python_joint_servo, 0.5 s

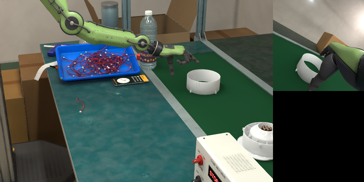R joints 26 15 50 -12 18, 693 -336 91, 48 -7 -88, 84 -24 48, 71, tips 15 -12 123, 15 104 124, 6 44 75, -10 39 67. Torso joints 788. Camera 25 -1896 781, 25 87 -43, 96 -28 0
arm.servo_j([0.462, 0.261, 0.868, -0.211, 0.315])
arm.gripper.move(0.071)
arm.move_thumb(0.015, -0.012, 0.123)
arm.move_index(0.015, 0.104, 0.124)
arm.move_middle(0.006, 0.044, 0.075)
arm.move_ring(-0.010, 0.039, 0.067)
torso.move(0.788)

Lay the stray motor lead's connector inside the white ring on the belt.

arm.servo_j([0.136, 0.376, 1.263, -0.227, 0.432])
arm.gripper.move(0.039)
arm.move_thumb(0.015, 0.012, 0.112)
arm.move_index(0.015, 0.082, 0.114)
arm.move_middle(0.006, 0.044, 0.074)
arm.move_ring(-0.010, 0.040, 0.067)
